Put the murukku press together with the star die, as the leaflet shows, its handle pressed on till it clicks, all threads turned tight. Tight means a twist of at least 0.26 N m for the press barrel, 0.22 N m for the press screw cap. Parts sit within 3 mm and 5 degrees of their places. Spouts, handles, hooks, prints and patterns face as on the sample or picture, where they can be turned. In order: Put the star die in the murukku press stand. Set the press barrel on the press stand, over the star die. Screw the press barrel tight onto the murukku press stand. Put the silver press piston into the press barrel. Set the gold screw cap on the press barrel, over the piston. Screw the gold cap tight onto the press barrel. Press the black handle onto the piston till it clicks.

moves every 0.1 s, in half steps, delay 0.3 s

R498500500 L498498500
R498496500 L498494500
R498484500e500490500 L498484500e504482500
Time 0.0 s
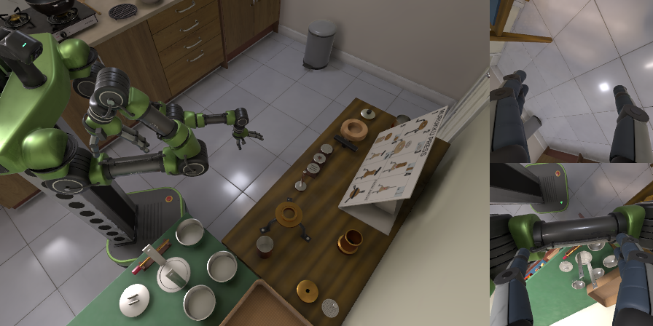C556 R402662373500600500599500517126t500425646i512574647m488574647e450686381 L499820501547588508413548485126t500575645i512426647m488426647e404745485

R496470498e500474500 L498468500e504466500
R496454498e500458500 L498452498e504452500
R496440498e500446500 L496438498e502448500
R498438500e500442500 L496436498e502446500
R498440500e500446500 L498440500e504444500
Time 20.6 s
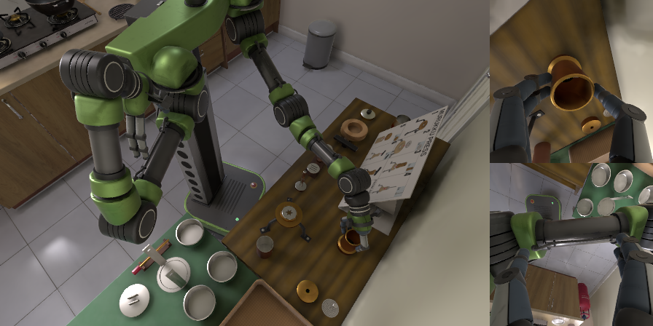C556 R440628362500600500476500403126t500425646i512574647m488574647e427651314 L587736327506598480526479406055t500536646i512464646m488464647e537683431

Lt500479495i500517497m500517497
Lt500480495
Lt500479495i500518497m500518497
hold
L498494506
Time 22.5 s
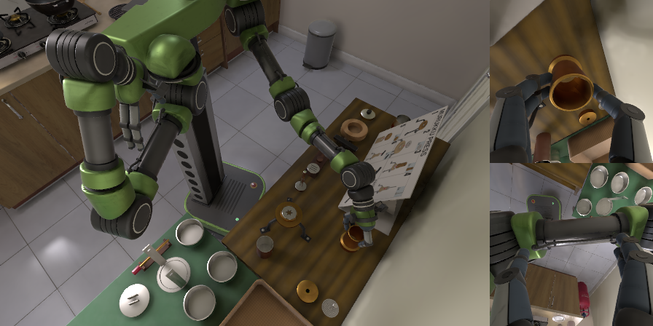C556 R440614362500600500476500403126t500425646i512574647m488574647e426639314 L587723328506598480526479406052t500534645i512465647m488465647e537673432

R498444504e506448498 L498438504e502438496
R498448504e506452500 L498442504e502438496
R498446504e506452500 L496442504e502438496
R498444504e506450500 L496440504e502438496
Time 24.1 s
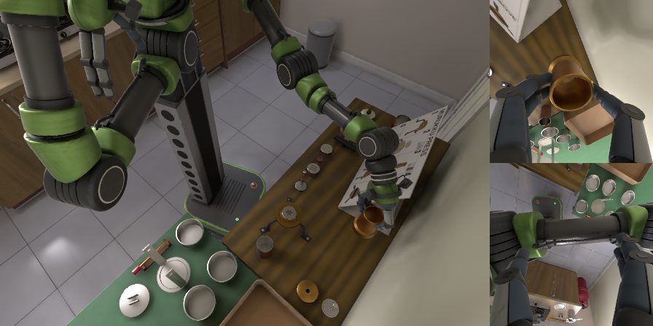C556 R440577362500600500476500403126t500425646i512574647m488574647e426601314 L587685327506598480526479406052t500534645i512465647m488465647e537636432

R496460504e506466500 L498456506e502440496
R496470504 L498468504e502454496
hold
hold
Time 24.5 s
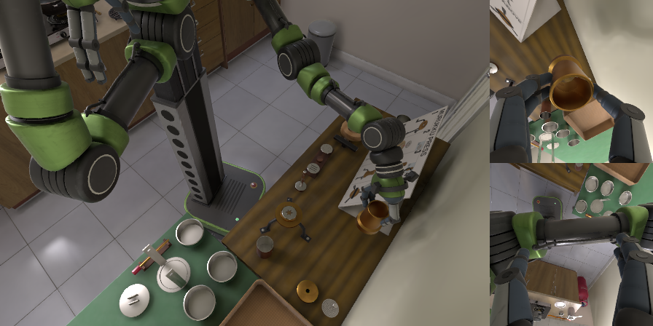C556 R440570362500600500476500403126t500425646i512574647m488574647e426593314 L587678328506598480526479406052t500534645i512465647m488465647e537627432

hold
L473504514500502500500
L445518525500506500500
L408538542500510500500
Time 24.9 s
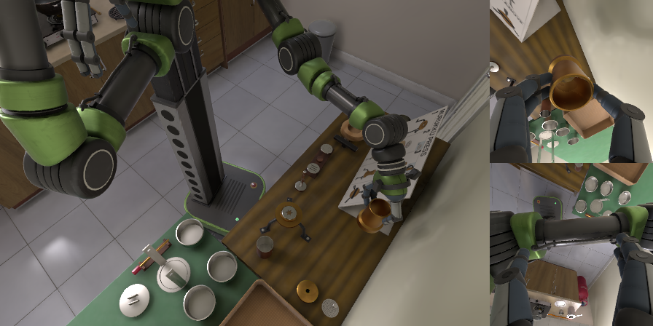C556 R440568362500600500476500403126t500425646i512574647m488574647e426591315 L587676327506598480526479406052t500534645i512465647m488465647e537624432

L385548551500514500500
L371556560500514500500
L367558562500514500500t500481496i500518496m500518496
L369560562500514502500
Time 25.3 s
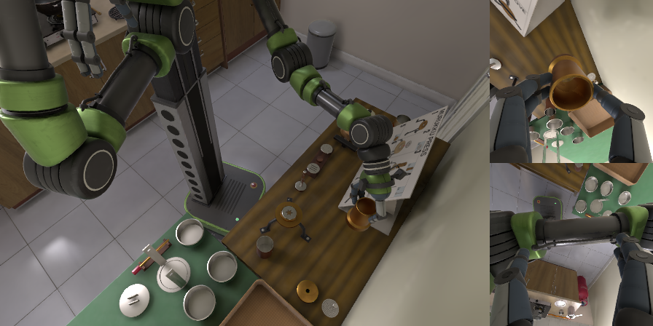C556 R440568362500600500476500403126t500425646i512574647m488574647e426591315 L575682332505598480521479405052t500534645i512465647m488465647e530640438

L371564560500514502500
L375570560500514502500
L385572557500512500500
L409566548500510500500
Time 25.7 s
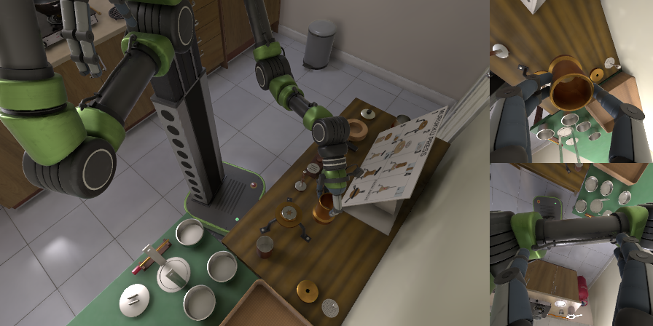C556 R440568362500600500476500403126t500425646i512574647m488574647e427591314 L552693342503598479513479403052t500534645i512465647m488465647e517657451

R498498506 L434552534500508500500
L463532520
L483514511
hold
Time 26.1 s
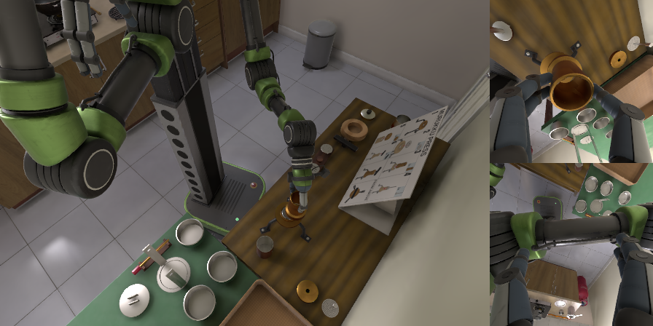C556 R440568362500600500476500403126t500425646i512574647m488574647e427591314 L535705350502598479507479402052t500534645i512465647m488465647e509665462

hold
hold
hold
L500504502500500502500t500479495i500520495m500520495
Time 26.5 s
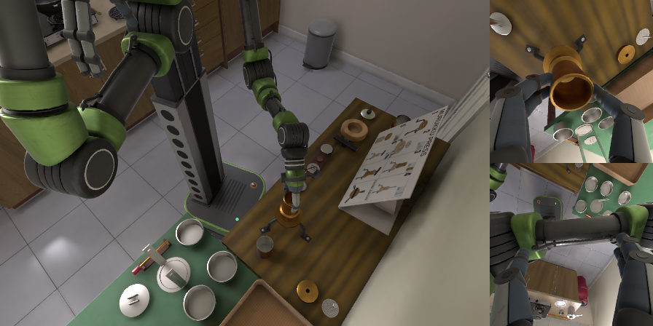C556 R440568362500600500476500403126t500425646i512574647m488574647e427591314 L533708351501598479506479402052t500534645i512465647m488465647e508666463

L502516502502500504500
L502522502
L500522502502506502500
L500514502500540502500
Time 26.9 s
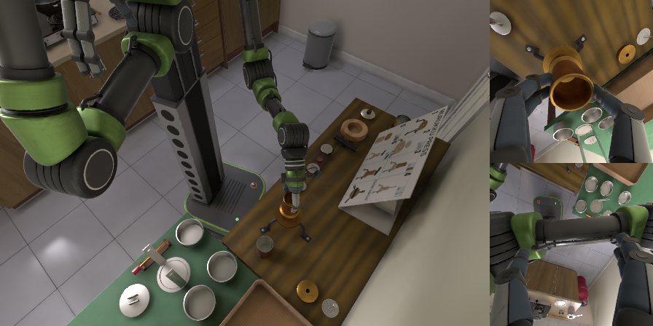C556 R440568362500600500476500403126t500425646i512574647m488574647e427591314 L533709351500598480506480402052t500534645i512465647m488465647e508666463

L500506502500576500500
L502498502500610500500
L500494502498630500500
L500492500498628502500
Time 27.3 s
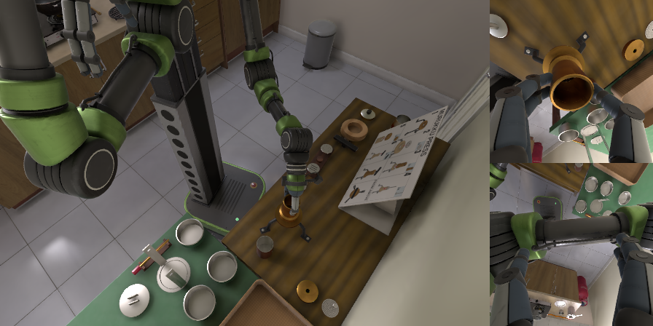C556 R440568362500600500476500403126t500425646i512574647m488574647e427591314 L534713351496598482488481402052t500534645i512466647m488466647e511664461

L500492500498608504500
L498492500498586502500
L498492500498574502500
L498496500500566502500t500483496i500514497m500514497
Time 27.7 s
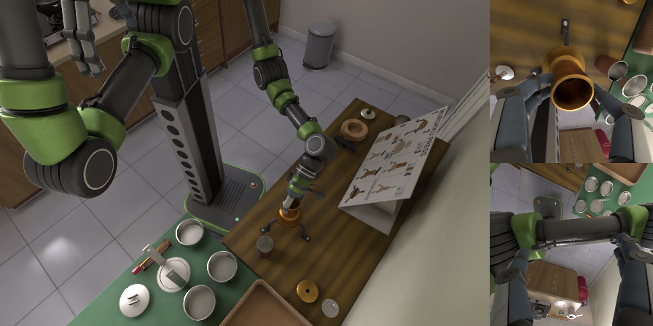C556 R440568362500600500476500403126t500425646i512574647m488574647e427591314 L534713350485598489427481434052t500534645i512466646m488466647e521653448

L498494502500546502500t500494499i500505499m500505499
Lt500501500i500499500m500499500
Lt500502500i500498500m500499500
L498496504502500498500t500504500i500498500m500498500
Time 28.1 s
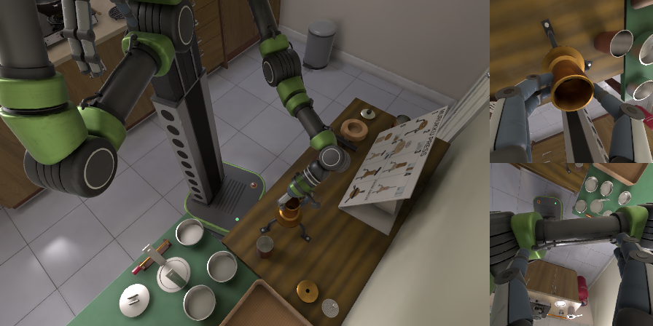C556 R440568363500600500476500403126t500425646i512574647m488574647e427591314 L534713350481598495408480467053t500534645i512465646m488465647e527637435

L496498504506482492500t500504500i500497500m500497500
L494498506507466484500t500507500i500494500m500494500
L492498508509452477500i500495500m500495500
L492496506511446475500m500497500
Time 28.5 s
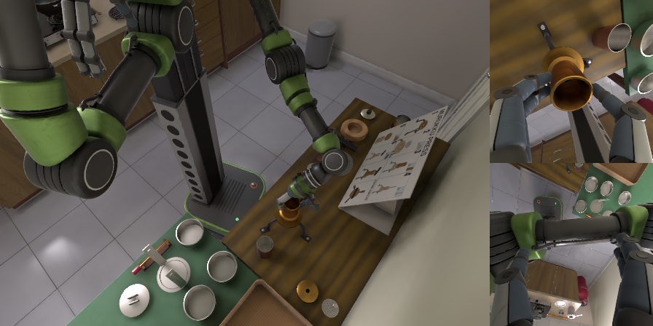C556 R440568362500600500476500403126t500425646i512574647m488574647e427591314 L534713350482598496407482468059t500538645i512462647m488461647e527636434

L494496504520428471500
L496498500528410466500
L496498496538398466500
L496498494542392469500
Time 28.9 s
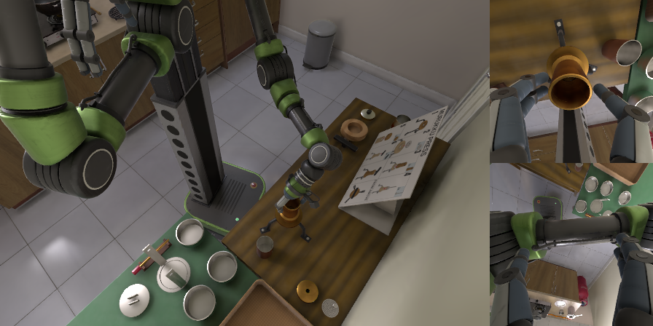C556 R440568363500600500476500403126t500425646i512574647m488574647e427591314 L533713351497600500421498439069t500543645i512458647m488457647e519649442

L498496494535390480500
L500496498521392491500t500496500i500503500m500503500
L502496502510420495500t500495500i500505500m500505500
Lt500495500i500505500
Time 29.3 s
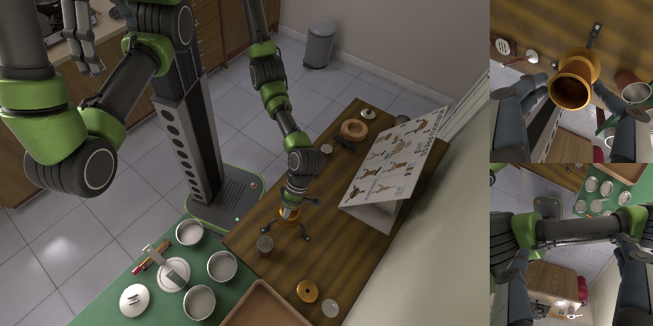C556 R440568362500600500476500403126t500425646i512574647m488574647e427591314 L533713350506596526472527408069t500543645i512458646m488457647e514643436

Lt500495500i500505500m500505500
Lt500495500i500505500m500505500
Lt500500501i500505500m500505500
Li500501500m500505500
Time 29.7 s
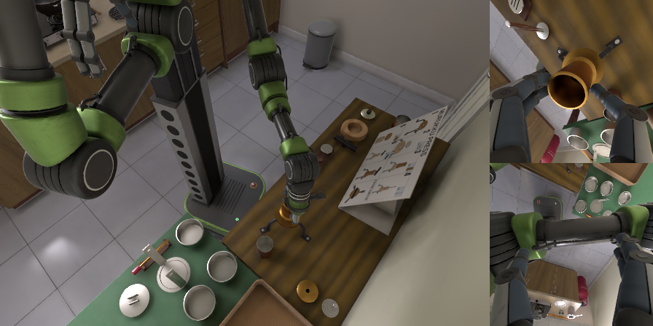C556 R440568362500600500476500403126t500425646i512574647m488574647e427591314 L534713350498595531506531405059t500538645i512463647m488462647e514640433

Lt500496500i500502500m500502500
Lt500486497i500509498m500508498
Lt500478494i500516497m500515497
Lt500476493i500519496m500518496
